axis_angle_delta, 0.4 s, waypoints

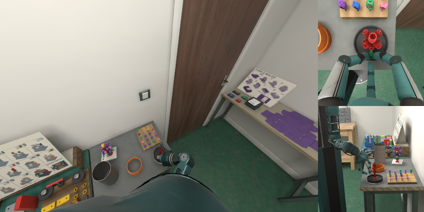R 359 82 77, 27 28 -92, 34 -92 -18, 18, tips 0 -16 152, 14 8 153, -18 10 152. Base. Head 20 47. Camera 105 27 880, 64 23 -73, 34 -94 0

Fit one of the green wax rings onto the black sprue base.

position: 0.1 0.1 -0.2; gripper: 0.4; thumb: 0.0 0.2 0.0; index: -0.1 -0.1 -0.1; middle: 0.0 0.0 0.0
base: 0.0 0.0 0.0
head: 0.1 0.1
